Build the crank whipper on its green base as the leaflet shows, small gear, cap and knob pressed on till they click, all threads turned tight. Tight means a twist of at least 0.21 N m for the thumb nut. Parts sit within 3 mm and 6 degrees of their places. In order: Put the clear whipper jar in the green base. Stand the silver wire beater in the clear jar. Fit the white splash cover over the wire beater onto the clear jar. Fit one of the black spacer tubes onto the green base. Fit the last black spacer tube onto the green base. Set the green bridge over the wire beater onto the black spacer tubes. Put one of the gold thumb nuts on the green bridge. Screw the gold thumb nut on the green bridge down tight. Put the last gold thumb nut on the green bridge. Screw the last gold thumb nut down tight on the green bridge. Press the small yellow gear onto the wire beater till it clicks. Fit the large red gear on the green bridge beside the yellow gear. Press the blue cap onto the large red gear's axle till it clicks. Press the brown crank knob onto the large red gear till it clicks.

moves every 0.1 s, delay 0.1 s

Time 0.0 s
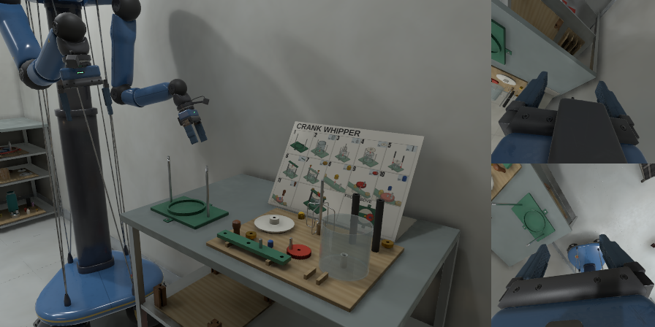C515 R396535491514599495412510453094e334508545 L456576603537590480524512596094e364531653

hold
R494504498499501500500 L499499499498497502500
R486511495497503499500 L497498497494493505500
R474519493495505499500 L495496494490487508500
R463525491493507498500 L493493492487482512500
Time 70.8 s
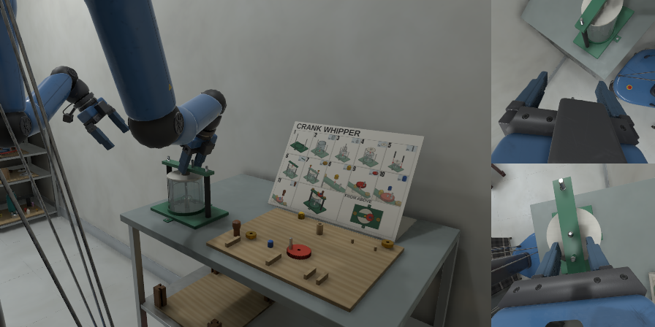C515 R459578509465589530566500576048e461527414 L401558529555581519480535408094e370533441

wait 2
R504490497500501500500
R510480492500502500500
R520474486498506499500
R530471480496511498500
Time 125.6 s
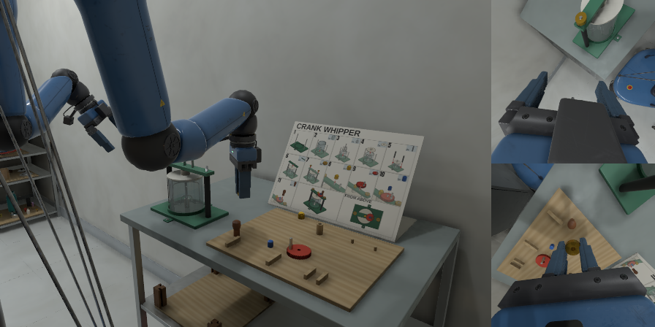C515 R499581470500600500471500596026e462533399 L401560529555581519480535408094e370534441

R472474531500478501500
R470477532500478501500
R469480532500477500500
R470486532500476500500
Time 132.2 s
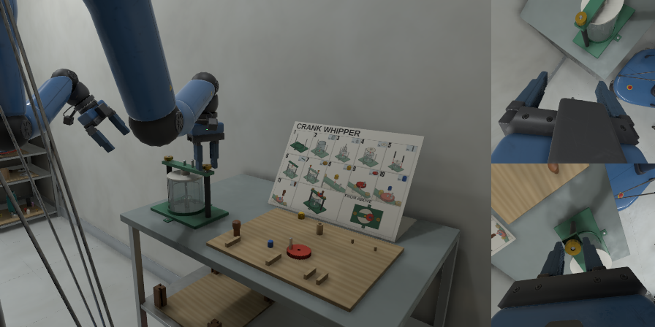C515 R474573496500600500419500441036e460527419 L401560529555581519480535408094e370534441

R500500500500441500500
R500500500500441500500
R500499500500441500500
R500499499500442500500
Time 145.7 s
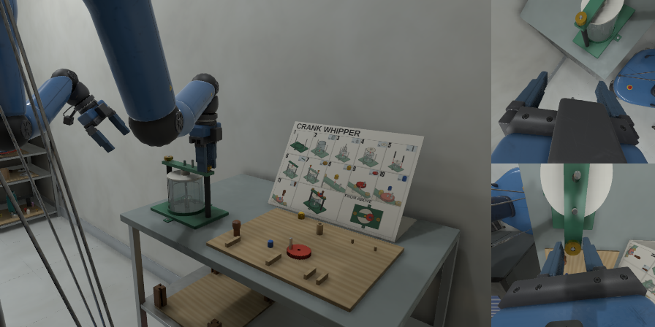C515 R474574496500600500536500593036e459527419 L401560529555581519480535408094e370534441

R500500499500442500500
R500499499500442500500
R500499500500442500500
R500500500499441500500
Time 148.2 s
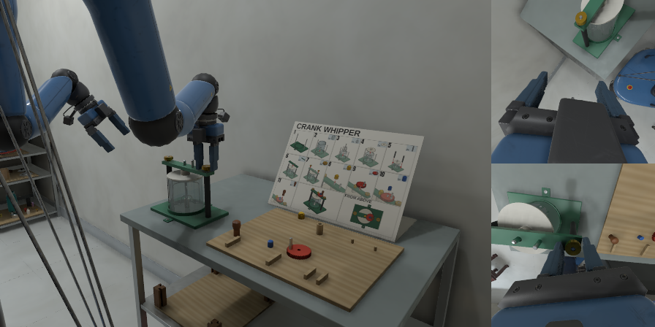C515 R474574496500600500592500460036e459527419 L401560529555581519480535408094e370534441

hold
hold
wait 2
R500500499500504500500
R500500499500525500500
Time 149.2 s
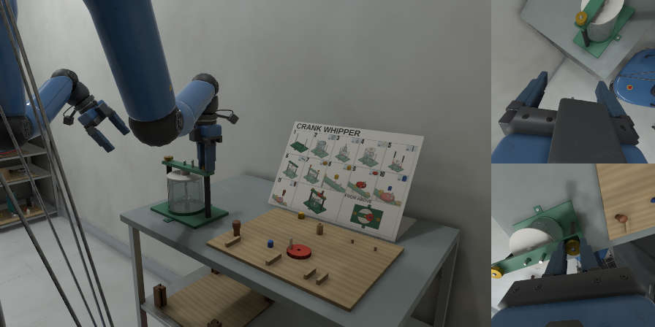C515 R474574496500600500553500415027e460527419 L401560529555581519480535408094e370534442

R500500500500559500500
R500500500500558500500
R500500500500559500500
R500500500500559500500
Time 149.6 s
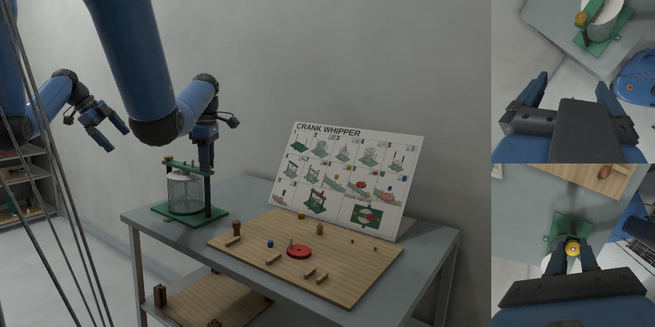C515 R474574496500600500468500405027e460527419 L401560529555581519480535408094e370534441

R500500500500559500500
R500500500500559500500
R500500500500559500500
R500500500500559500500
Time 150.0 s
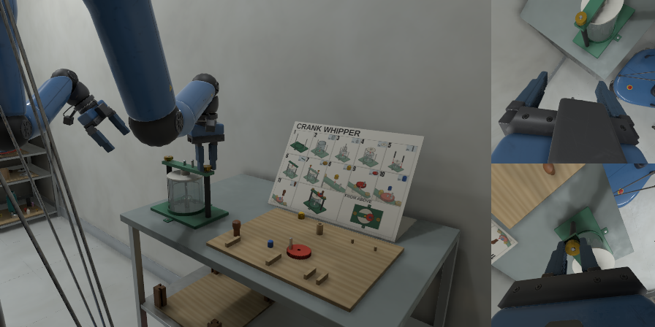C515 R474574496500600500406500467027e460527419 L401560529555581519480535408094e370534441

R500500500500559500500
R500500500500558500500
R500500500500558500500
R500500500500559500500
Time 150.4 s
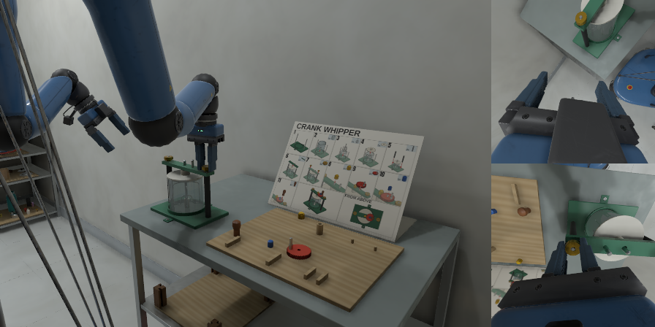C515 R474574496500600500415500553027e459527418 L401560529555581519480535408094e370534441

R500500500500559500500
R500500500500559500500
R500500500500559500500
R500500500500559500500
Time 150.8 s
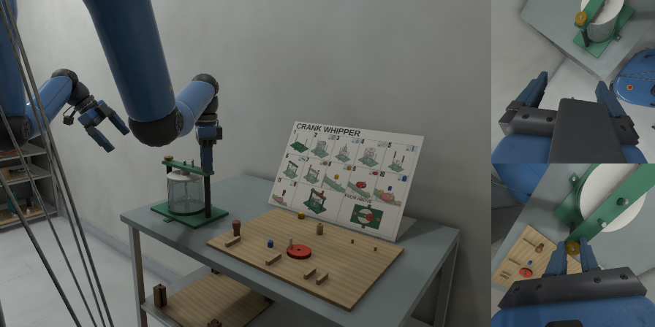C515 R474574496500600500489500599027e459527418 L401560529555581519480535408094e370534441

R500500500500559500500
R500500500500558500500
R500500500500558500500
R500500499500559500500
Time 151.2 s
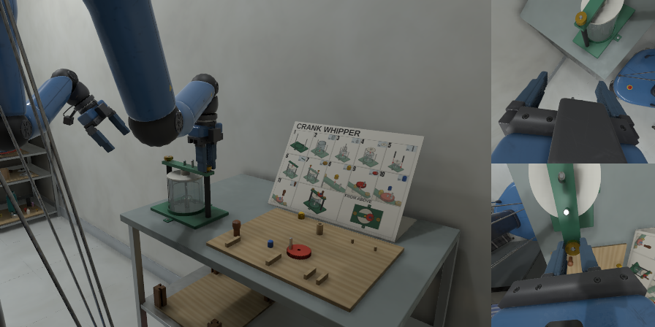C515 R474574496500600500570500571027e459527419 L401560529555581519480535408094e370534441

R500500499500555500500
R500500499500534500500
R500500500500512500500
hold
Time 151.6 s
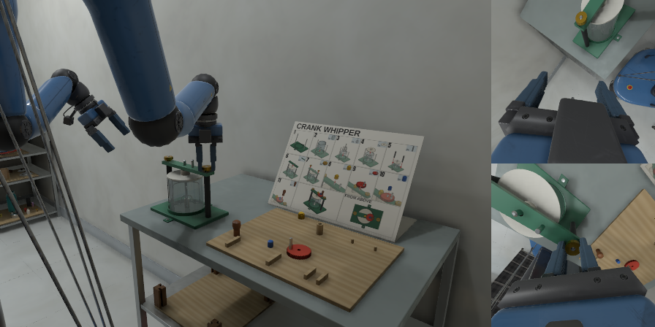C515 R474574496500600500600500505027e459527418 L401560529555581519480535408094e370534442

hold
R500500500500499500510
hold
hold
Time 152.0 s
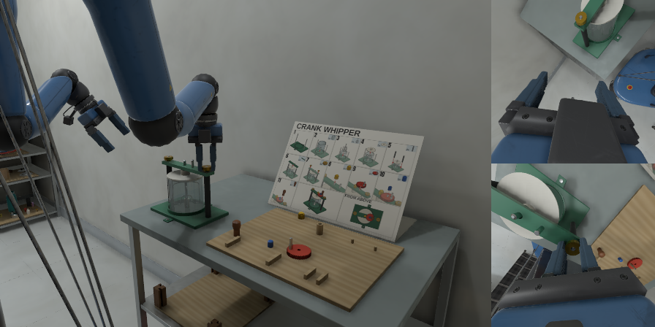C515 R474574496500600500600500504027e459527419 L401560529555581519480535408094e370534441

hold
hold
hold
R500500499500496500500
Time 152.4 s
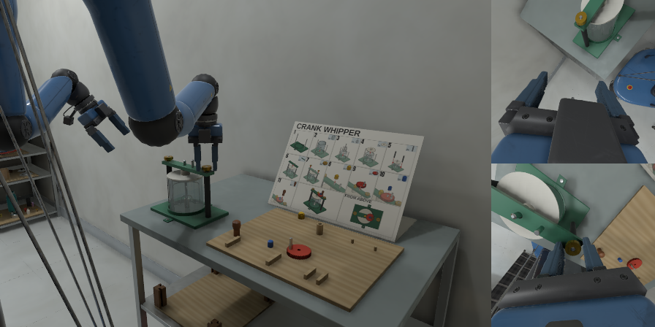C515 R474574496500600500600500504037e459527419 L401560529555581519480535408094e370534441

R500500500500476500500
R500499500500454500500
R500499500500444500500
R500500500500443500500
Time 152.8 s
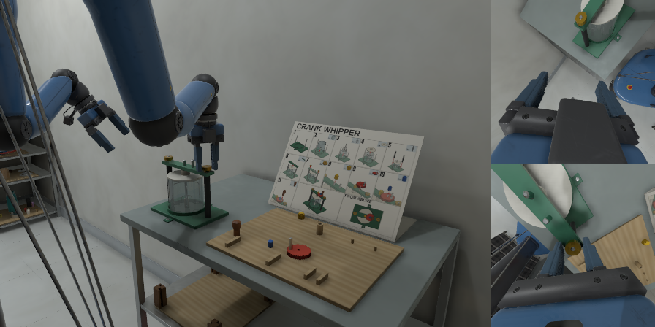C515 R474574496500600500587500549037e459527419 L401560529555581519480535408094e370534441

R500500500500443500500
R500500500500442500500
R500500500500442500500
R500500500499443500500
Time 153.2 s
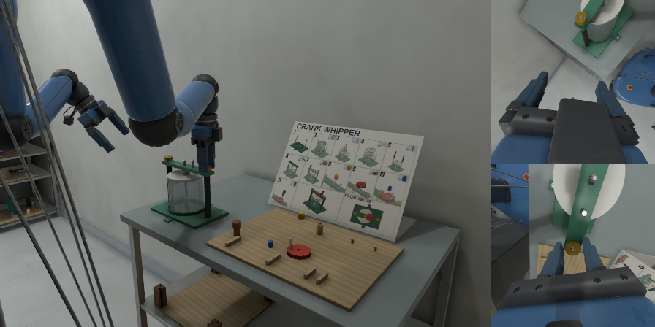C515 R474574496500600500518500598037e459527418 L401560529555581519480535408094e370534441

R500499500499443500500
R500499500500442500500
R500500500500442501500
R500500499500442500500
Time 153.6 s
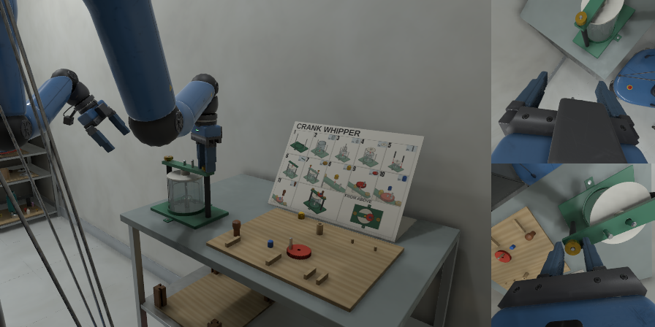C515 R474574496500600500435500576037e459527419 L401560529555581519480535408094e370534441

R500499500500443500500
R500500500500443500500
R500500500500442500500
R500500499500442500500
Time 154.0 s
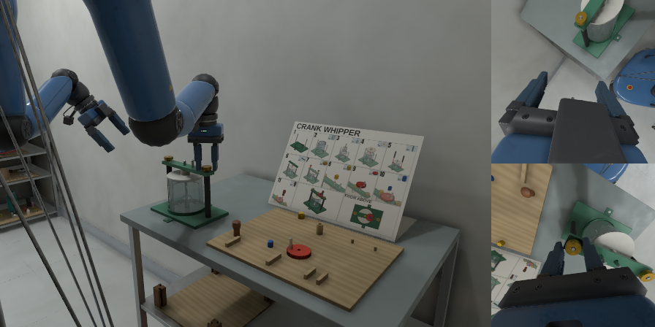C515 R474574496500600500400500499037e460527419 L401560529555581519480535408094e370534441

R500499500500442500500
R500500500500443500500
R500500500500443500500
R500500500500442500500
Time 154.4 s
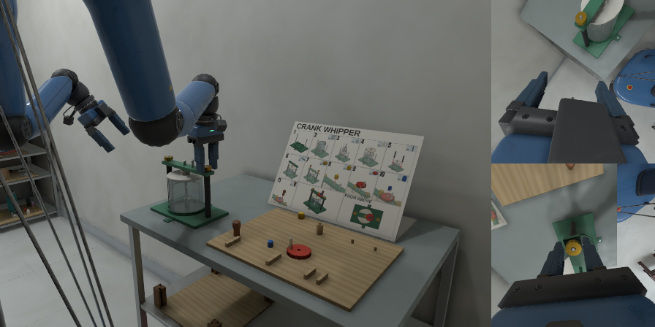C515 R474574496500600500437500422037e460527419 L401560529555581519480535408094e370534441

R500499500500442500500
R500499500500443500500
R500500500500442500500
R500500500500442500500
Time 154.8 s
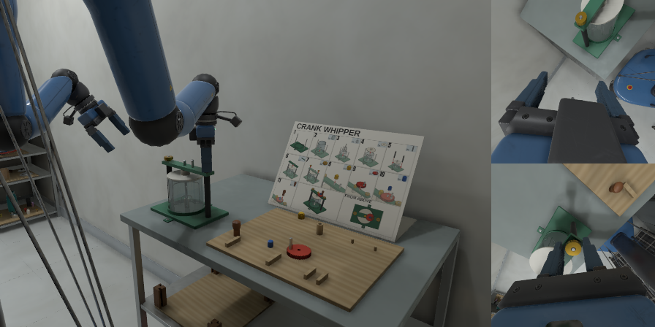C515 R474574496500600500520500402037e460527419 L401560529555581519480535408094e370534441

R500500500500443500500
R500500499500447500500
R499500499500467500500
R499499500500488500500
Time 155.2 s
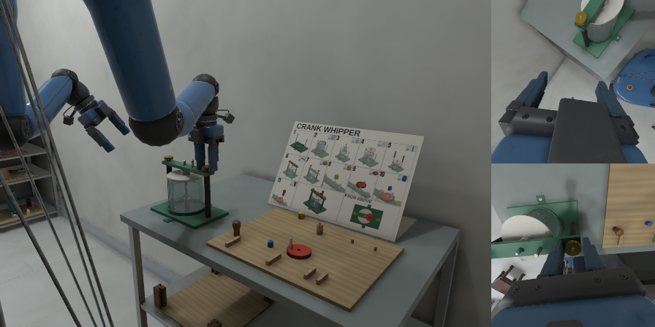C515 R474574496500600500584500446037e460527419 L401560529555581519480535408094e370534441

R500499500
hold
R500500500500501500463
R500500500
hold
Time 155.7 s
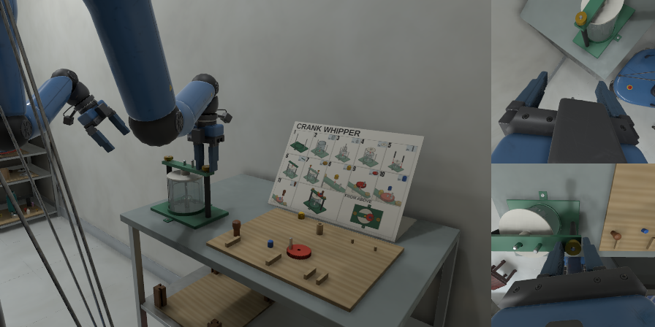C515 R474574496500600500587500450037e459527419 L401560529555581519480535408094e370534441

hold
hold
hold
R500500500500504500500
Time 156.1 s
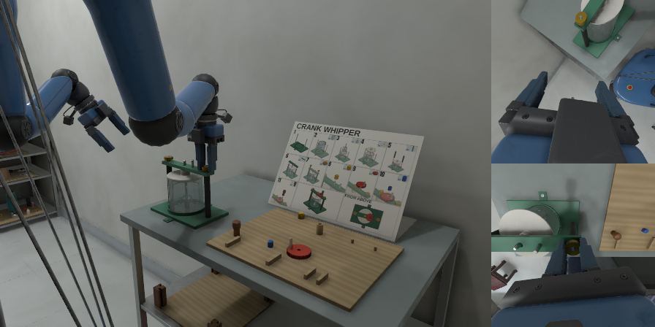C515 R474574496500600500587500450026e459527419 L401560529555581519480535408094e370534441

R500500500500524500500
R500500500500546500500
R500500500500556500500
R500500500500558500500
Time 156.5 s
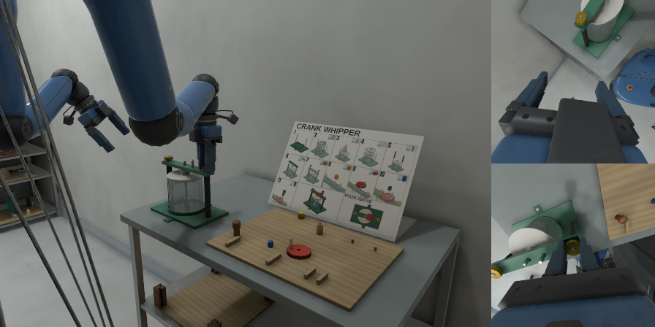C515 R474574496500600500554500416026e460527419 L401560529555581519480535408094e370534441

R500500500500558499500
R500500500500558499500
R500500500500557500500
R500500500500558500500
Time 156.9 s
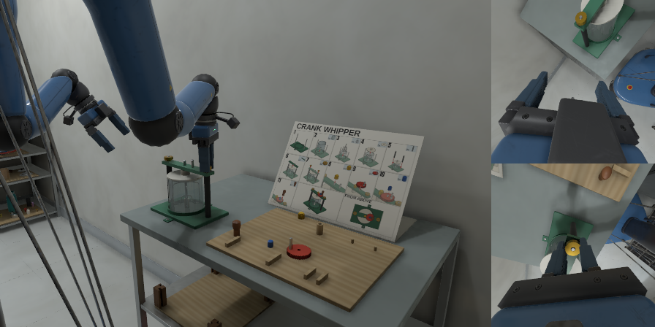C515 R474574496500600500470500405026e459527419 L401560529555581519480535408094e370534441

R500500500500558500500
R500500500500558500500
R500500500500558500500
R500500500500558500500
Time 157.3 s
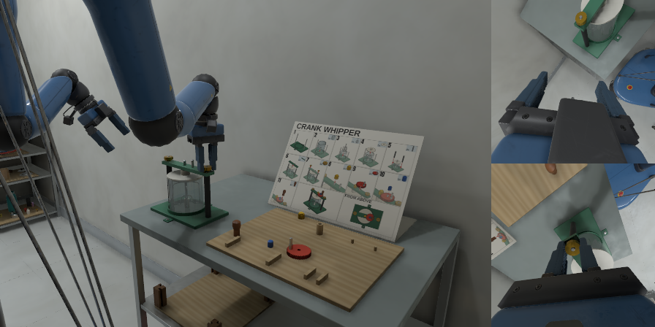C515 R474574496500600500407500464026e460527419 L401560529555581519480535408094e370534441

R500500500500558500500
R500500500500558499500
R500500500500558499500
R500500500500558500500
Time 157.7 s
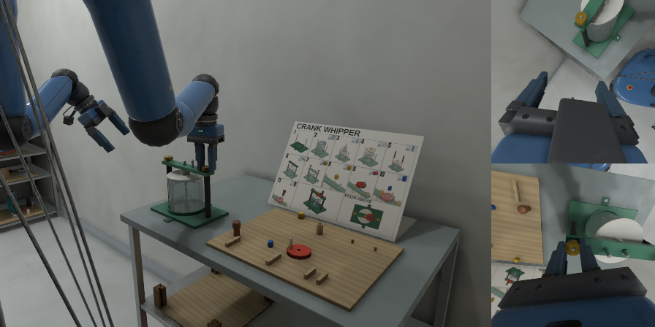C515 R474574496500600500413500549026e460527419 L401560529555581519480535408094e370534441

R500500500500558500500
R500500500500558500500
R500500500500558500500
R500500500500558500500
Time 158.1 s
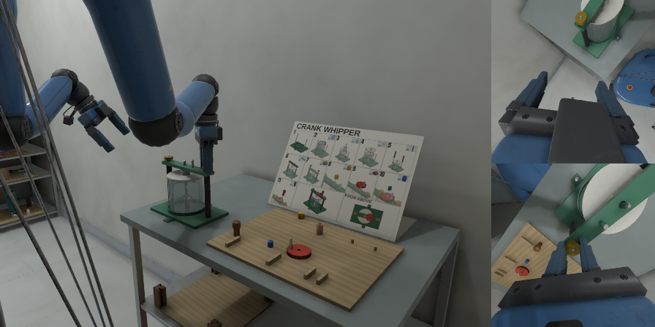C515 R474574496500600500483500599026e460527418 L401560529555581519480535408094e370534441

R500500500500557500500
R500500500500557500500
R500500500500558500500
R500500500500554500500
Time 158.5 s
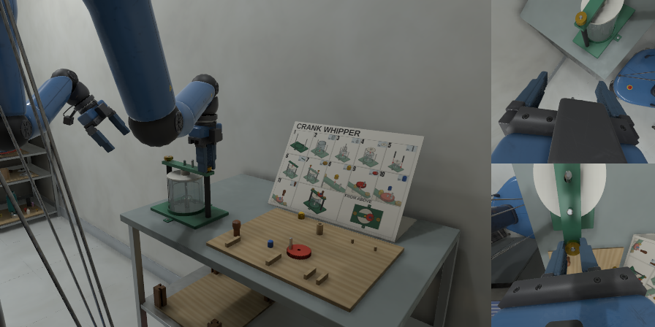C515 R474574496500600500565500576026e459527418 L401560529555581519480535408094e370534441

R500500500500534500500
R500500500500513500500
hold
hold
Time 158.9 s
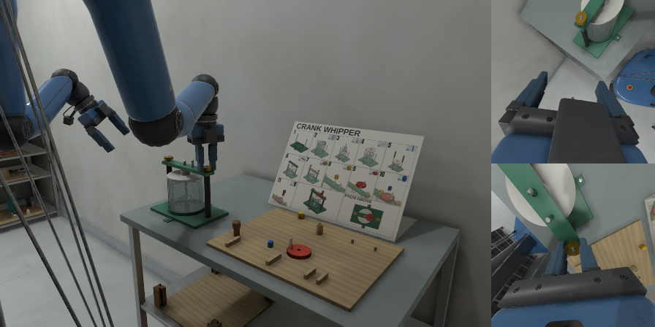C515 R474574497500600500589500545026e459527419 L401560529555581519480535408094e370534441

R500500499500501500500
R500500499500500500500
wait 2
R500500499500518500500
R500500499499534500514
R500500500499526500500
